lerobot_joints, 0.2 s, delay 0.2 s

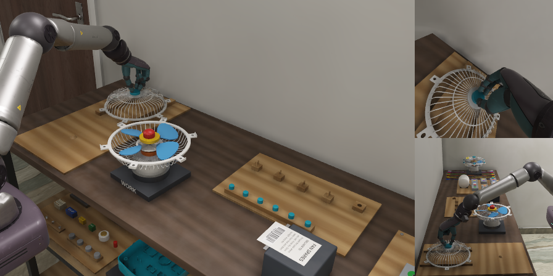R joints -30 59 -10 51 -12 38 35, 744 285 94, 1 0 -100, 100 0 1, 13, tips 15 32 125, 23 60 125, 6 60 125, -10 40 66, -22 39 59. Torso joints 636. Base. Camera -213 -782 751, 68 52 -52, 63 -78 3
{"j1.pos": -29.8, "j2.pos": 58.6, "j3.pos": -10.2, "j4.pos": 50.7, "j5.pos": -12.5, "j6.pos": 37.8, "j7.pos": 34.8, "grip.pos": 13, "thumb_x.pos": 15.0, "thumb_y.pos": 32.2, "thumb_z.pos": 124.6, "index_x.pos": 23.4, "index_y.pos": 60.0, "index_z.pos": 125.2, "middle_x.pos": 6.0, "middle_y.pos": 59.6, "middle_z.pos": 124.9, "ring_x.pos": -10.1, "ring_y.pos": 40.2, "ring_z.pos": 66.1, "little_x.pos": -21.7, "little_y.pos": 39.2, "little_z.pos": 59.3, "t1.pos": 635.8, "forward.pos": 0.0, "left.pos": 0.0, "turn_left.pos": 0.0}

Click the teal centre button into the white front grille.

{"j1.pos": -29.9, "j2.pos": 61.1, "j3.pos": -10.5, "j4.pos": 51.1, "j5.pos": -12.5, "j6.pos": 35.6, "j7.pos": 35.7, "grip.pos": 14, "thumb_x.pos": 15.2, "thumb_y.pos": 32.8, "thumb_z.pos": 124.5, "index_x.pos": 23.5, "index_y.pos": 61.0, "index_z.pos": 125.6, "middle_x.pos": 7.0, "middle_y.pos": 62.6, "middle_z.pos": 125.7, "ring_x.pos": -10.2, "ring_y.pos": 40.3, "ring_z.pos": 65.7, "little_x.pos": -21.5, "little_y.pos": 39.2, "little_z.pos": 59.3, "t1.pos": 634.7, "forward.pos": 0.0, "left.pos": 0.1, "turn_left.pos": 0.0}
